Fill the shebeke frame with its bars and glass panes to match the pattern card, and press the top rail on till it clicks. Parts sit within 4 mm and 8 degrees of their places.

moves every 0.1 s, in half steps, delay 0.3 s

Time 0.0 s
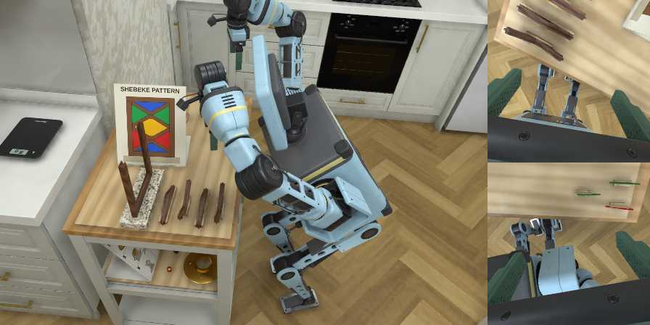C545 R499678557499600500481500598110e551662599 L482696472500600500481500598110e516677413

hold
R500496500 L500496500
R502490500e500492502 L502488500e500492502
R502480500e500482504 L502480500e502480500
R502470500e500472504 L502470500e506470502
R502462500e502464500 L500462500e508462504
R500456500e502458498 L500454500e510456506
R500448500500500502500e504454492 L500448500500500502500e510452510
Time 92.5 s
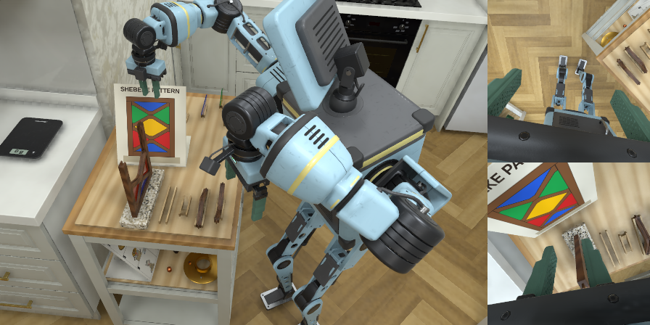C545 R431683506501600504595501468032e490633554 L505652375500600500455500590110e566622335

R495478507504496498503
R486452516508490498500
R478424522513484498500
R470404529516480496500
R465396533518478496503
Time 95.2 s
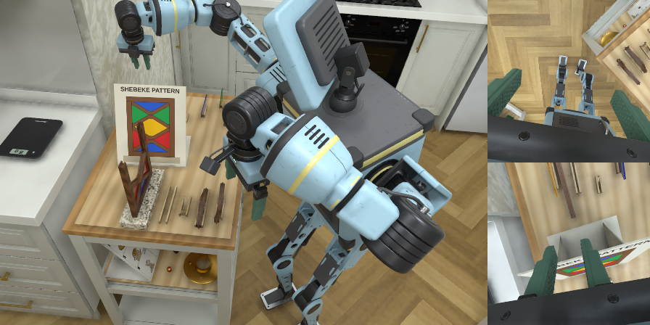C545 R416683548501597525600501491030e489638557 L505652376500600500455500590110e566622335

R495574570
R497576569
R495576570
R495576570
R494574568
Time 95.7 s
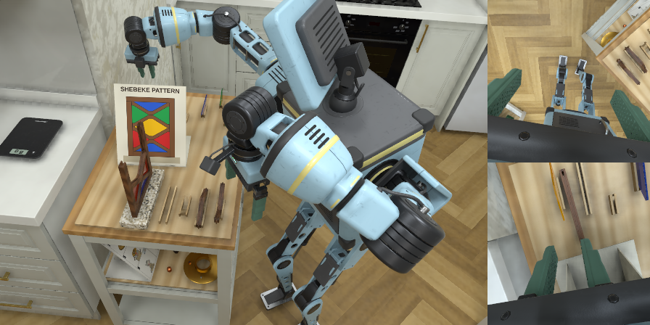C545 R414704567501597525599501490030e490649564 L505652376500600500455500590110e566622335

R495574561500502500500
R495570552
R496564533
R499558516
R498554505
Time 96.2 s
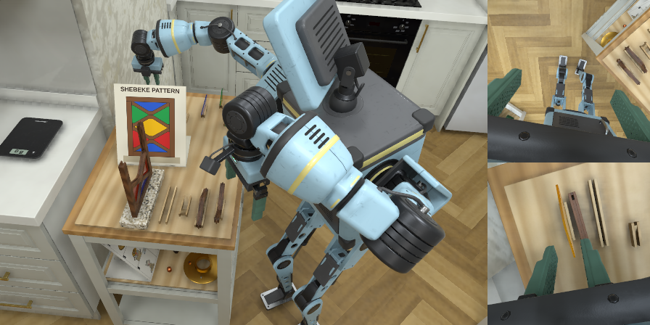C545 R413726586502597525599501489030e487658563 L505652376500600500455500590110e566622335

R498550501
R499540498
R500526500
R500512500
hold
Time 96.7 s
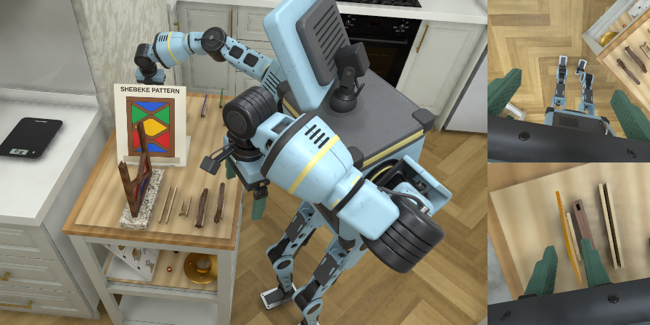C545 R412742591502597525599501489030e483665560 L505652376500600500455500590110e566622335

hold
R500500500500500500470
hold
hold
hold
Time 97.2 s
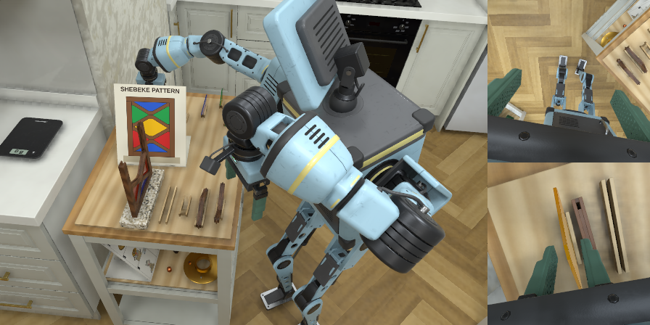C545 R412746591502597525599501489030e482667559 L505652376500600500455500590110e566622335

hold
hold
R500484500
R500464500
R500444500
R502430499500498500500
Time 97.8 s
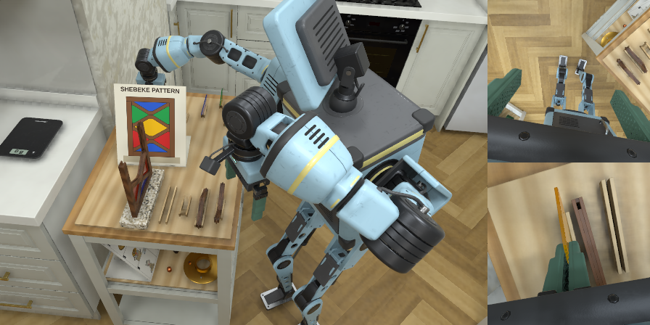C545 R412746591502597525599501489003e482667559 L505652376500600500455500590110e566622335

R499414494500488500500
R499402489500478500500
R498396483500462500500
R497396477502448499500
R495398473502442499500
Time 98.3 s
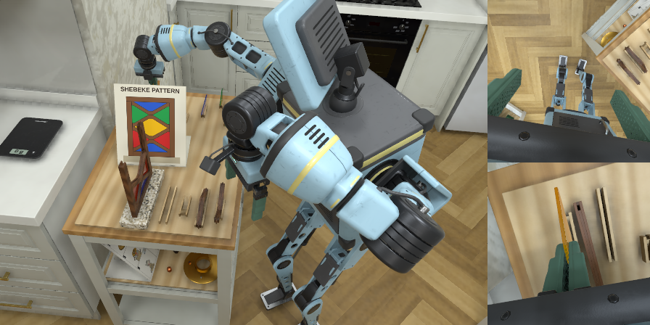C545 R412729590500597525600502493003e487660563 L505652376500600500455500590110e566622335

R495400471499440498500
R495400473499440498500
R497400472500442500500
R496400470500442500500e507478496
R496402470500440500500e499468489
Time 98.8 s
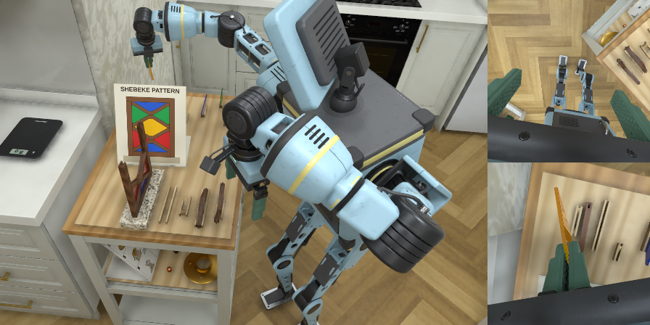C545 R412700584488597523592501540003e495653569 L505652376500600500455500590110e566622335

R496408466500440500500
R497412459500440500500
R497424450500440500500
R497438441500440500500
R500456428500442500500
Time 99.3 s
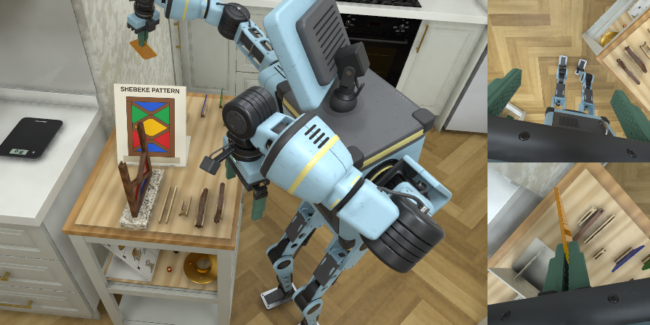C545 R411673576477596514555501583003e497645567 L505652376500600500455500590110e566622335

R500472415500442500500
R499490404500440500500
R500502397500440500500
R501512394498442501500
R501516394497442499500
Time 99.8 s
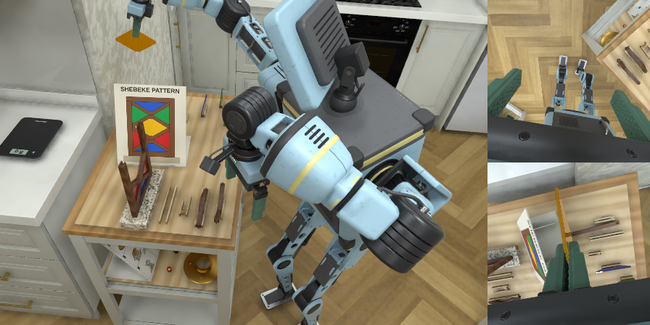C545 R411658558473596500501500600003e496637563 L505652376500600500455500590110e566622335

R502518396499440498500
R502522396500440500500
R502524396498442501500
R503524398498442501500
R503526398498440501500
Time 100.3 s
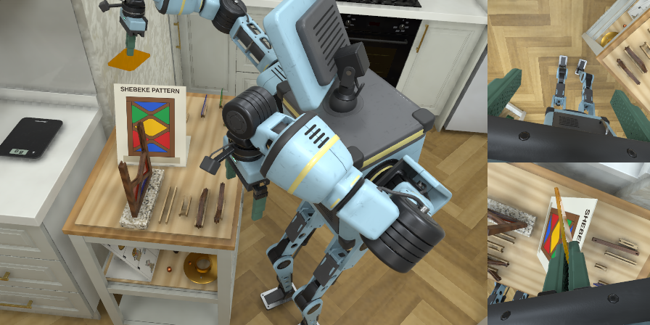C545 R411661529477596486446500584003e492636558 L505652376500600500455500590110e566622335

R504526397500440500500
R503524403500444500500
R503522409500446500500
R502518428498458501500
R501512453498472501500
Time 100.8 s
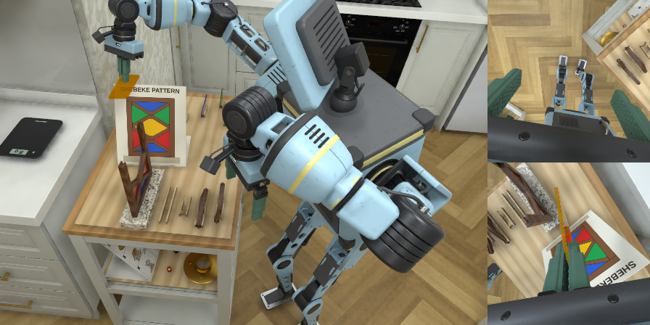C545 R412667503487596476412499547003e484635548 L505652376500600500455500590110e566622335

R502506477500486500500
R502502495500496500500
hold
hold
R506506481
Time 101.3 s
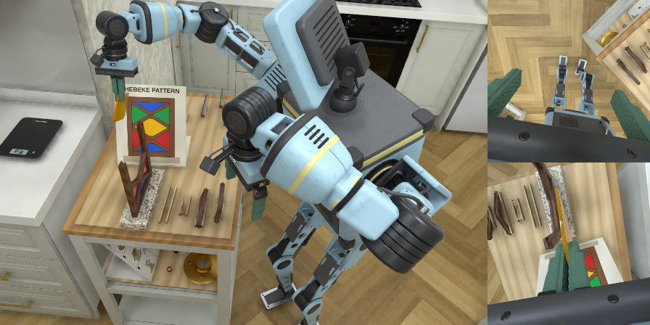C545 R413672483497596473400499509003e478634538 L505652375500600500455500590110e566622335

R514512462
R524520441
R530526427
R532536421
R528544430
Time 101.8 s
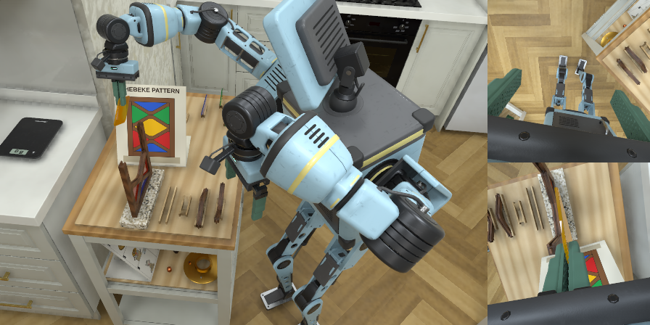C545 R414674480497596473400499508003e478634537 L505652376500600500455500590110e566622335

R518560455500500500500
R510572479502500499500
R504578494502500499500
R499578498503500501500
R500580500
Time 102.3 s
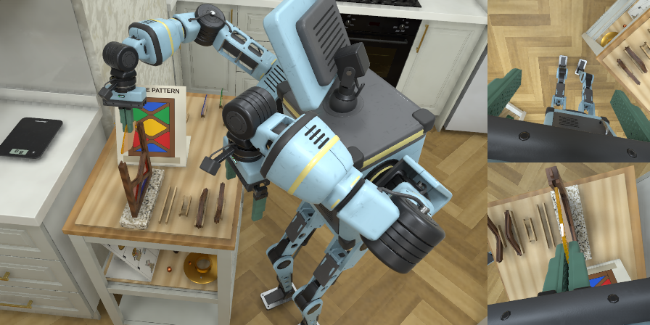C545 R422685460497597474400499508003e476634532 L505652375500600500455500590110e566622335

R500576500502500499500
R500562500502500499500
R500542500
R500522500
hold
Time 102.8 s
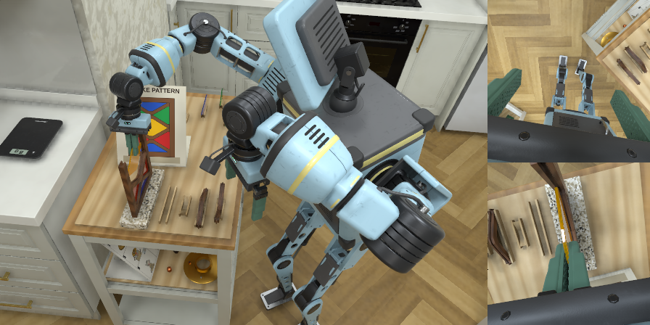C545 R422707459498597476400500508003e472641531 L505652376500600500455500590110e566622335

hold
hold
R500502500
R500506500
R500508500
R500506500
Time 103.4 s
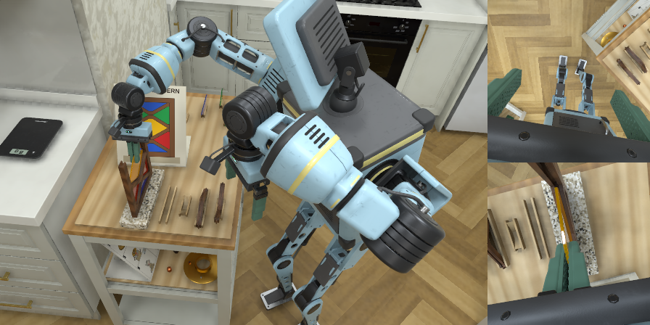C545 R422713459498597476400500508003e471643531 L505652376500600500455500590110e566622335

R500506500
R500506500
R500502500503500501500
R500500500
hold
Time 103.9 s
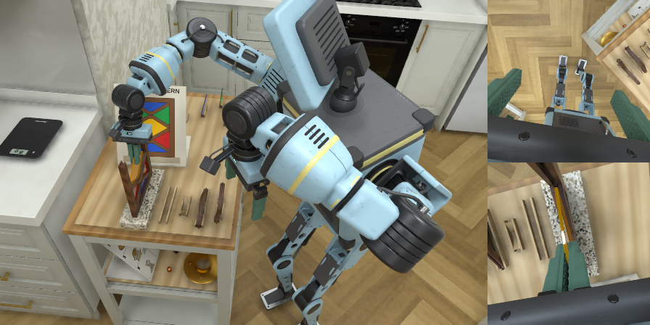C545 R422715459498597476400500508003e471644531 L505652376500600500455500590110e566622335

hold
R501502502496500500500
R501504502494500501500
R498504501494500501500
R498504501
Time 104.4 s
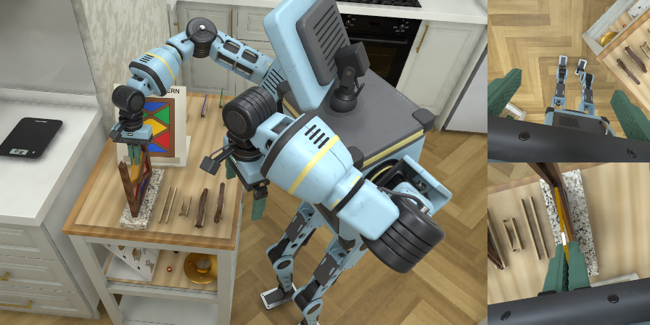C545 R422716459497597477400499508003e471643530 L505652376500600500455500590110e566622335

R500504500
hold
hold
R499504498500500500517
hold
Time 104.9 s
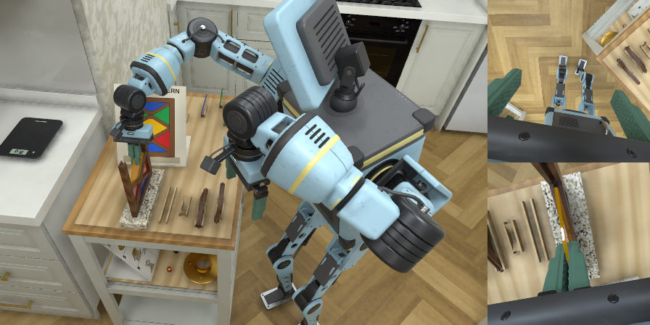C545 R422716459497596474400499508003e471645532 L505652376500600500455500590110e566622335

R500502500
hold
R500496500
R500476500
R500450500
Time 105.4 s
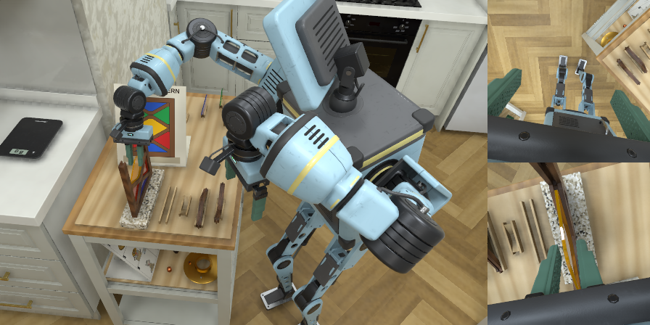C545 R422717459497596474400499508020e471645532 L505653375500600500455500590110e566622335

R500422500
R500404500
R500396500
R502402499
R502422499
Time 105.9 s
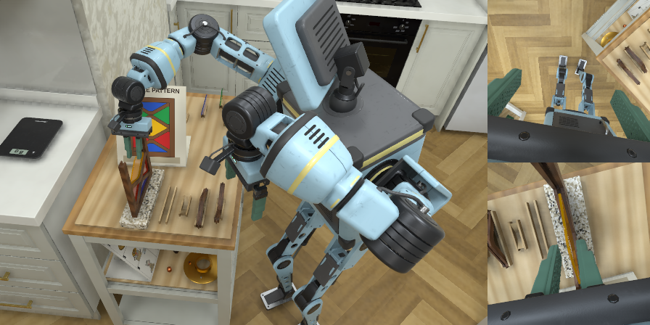C545 R422706459497596474400499508020e473641533 L505652376500600500455500590110e566622335

R500448500
R499474498
hold
hold
hold
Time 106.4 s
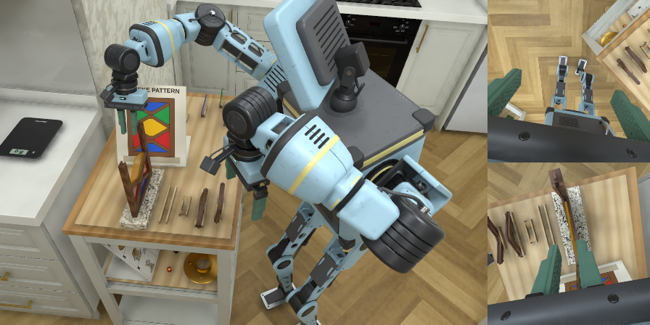C545 R423684459497596474400499508020e476633532 L505652376500600500455500590110e566622335

B501502500
B504508500
R500500500 B509516500
B513523499
B515528499
B516529499
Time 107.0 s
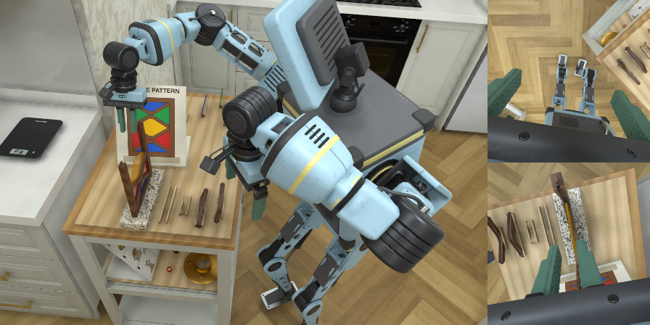C545 R423682459497596473400499508020e476633530 L505652375500600500455500590110e566622333

B515528500
B513524500
R499500503 B510518500
B506510499
hold
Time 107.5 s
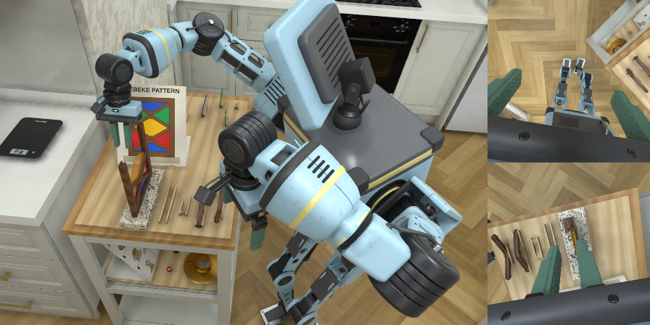C545 R422682443497596474400499508020e476633513 L504653359500600500456500590110e565622317

hold
hold
hold
hold
hold
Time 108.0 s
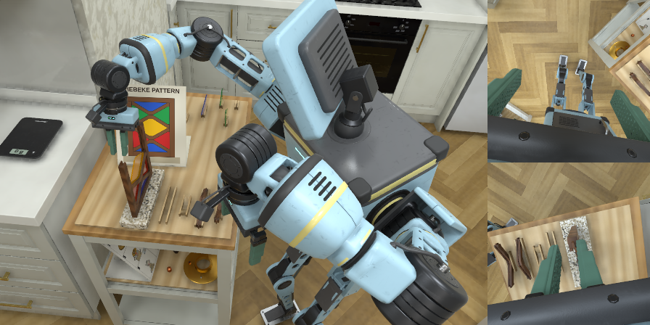C545 R421682435497597474400499509020e476633507 L504653351500600500456500590110e565622311

hold
hold
R517498512504500500514
R535496525510500497500
R556492539514500497500
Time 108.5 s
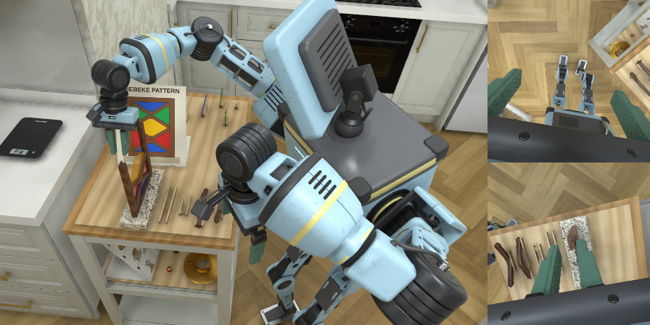C545 R421682436497596474400499509020e476633508 L504652352500600500456500590110e565622311

R570496550519500497500
R568528551523500497500
R559566546526500498500
R549588540526500498500
R545592536525500496500
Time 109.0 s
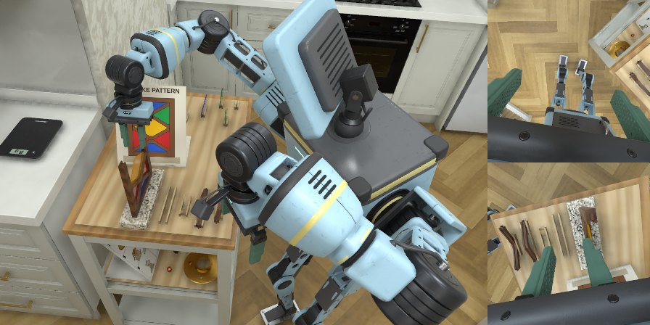C545 R433681444498599484400499509034e481630515 L504652352500600500456500590110e565622311

R544596534525500496500
R543594532523498497500
R540586531521498498500
R534576528519500497500
R525558519514500497500
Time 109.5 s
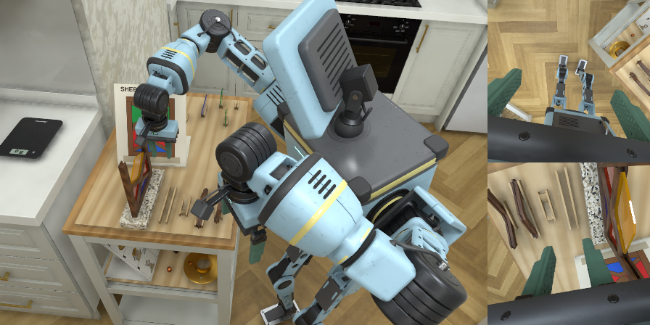C545 R445701454500600506400499509034e481632518 L504653352500600500456500590110e565622311

R517538512511500499500
R508516507
hold
R500500500
hold
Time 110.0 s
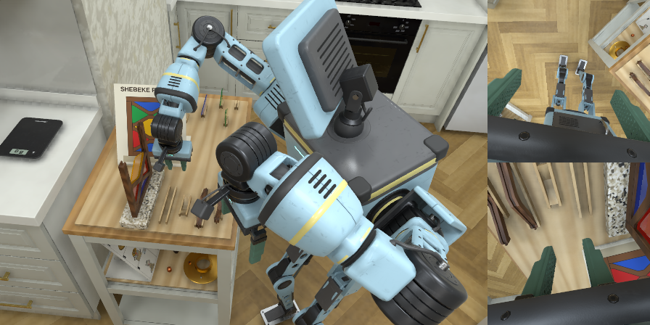C545 R455723462501597524400499508034e477635514 L504652352500600500456500590110e565622311

R502502499
R512512492
R524526486
R537540477e482514473
R548552471e472528472
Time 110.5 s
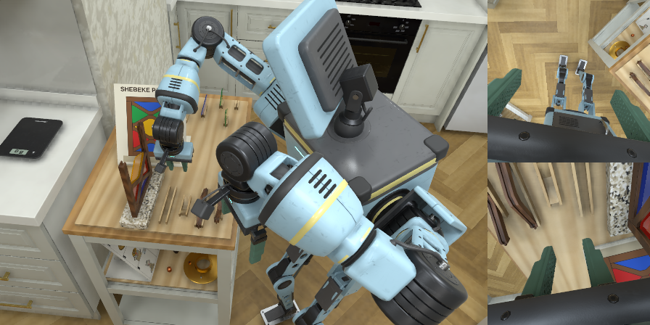C545 R455724462501597524400499508034e477635514 L504652352500600500456500590110e565622311

R553558467e469538466 Le502500499
R553558467500500500500e471534456
R548556471e474534457
R537550479e477544473
R521546487e482540487
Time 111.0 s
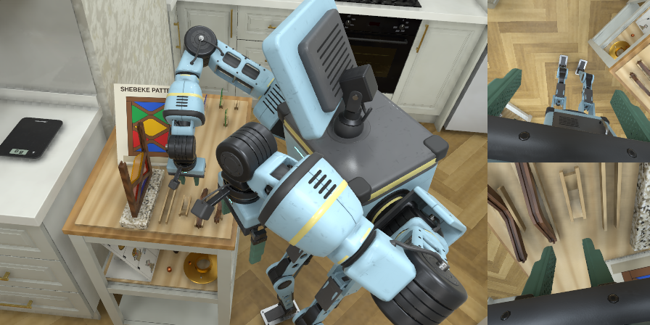C545 R465734456502597525400500508034e471640507 L504652352500600500456500590110e565622311

R507540496e488530490
R500532500
R500524500
R500512500
hold
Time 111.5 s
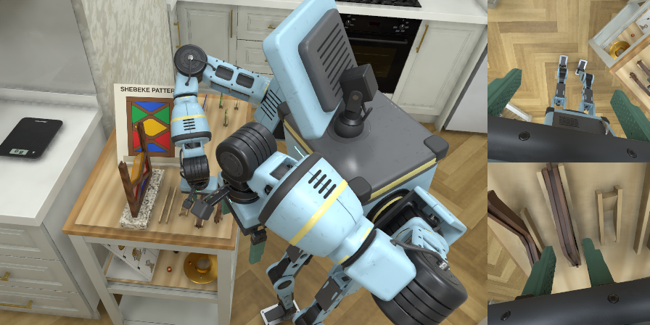C545 R475749450502597525400500508034e466650499 L504652352500600500456500590110e565622311

hold
R500500500500500500466
hold
hold
hold
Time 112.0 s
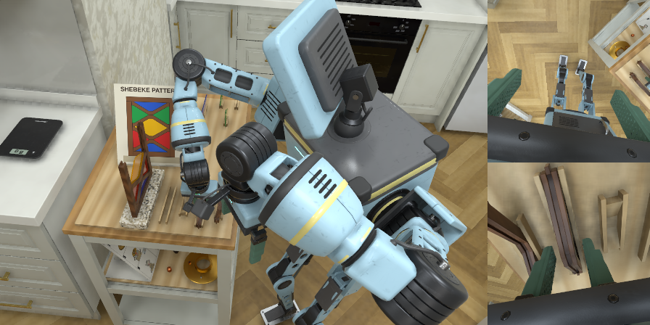C545 R474752450502597525400500508034e465652498 L504652352500600500456500590110e565622311

hold
hold
R500482500
R500462500
R500442500
R498430501500504500500
